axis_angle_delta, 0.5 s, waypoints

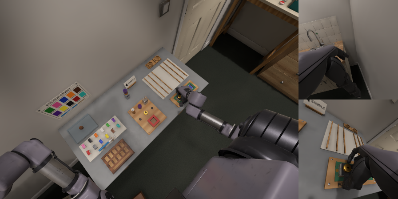R 297 -440 32, -1 -1 -100, 89 -47 -1, 18, tips 15 23 108, 23 70 109, 5 43 74, -11 40 66, -27 37 59. L 509 394 335, 40 14 -91, 12 -99 -10, 96, tips 15 12 123, 26 -105 124, 5 -106 125, -16 -106 122, -40 -102 103. Base. Camera 199 -39 887, 26 -26 -93, -71 -71 0

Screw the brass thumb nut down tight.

right position: 0.3 0.1 0.1; rotation: 0.02 0.00 1.00 52.9; gripper: 1.8; thumb: 0.0 -0.1 0.0; index: 0.0 0.0 0.0; middle: 0.0 0.0 0.0; ring: 0.0 0.0 0.0; little: 0.0 0.0 0.0
left position: 0.0 0.0 0.0; rotation: 0.63 -0.76 0.17 0.1
base: 0.0 0.0 0.0
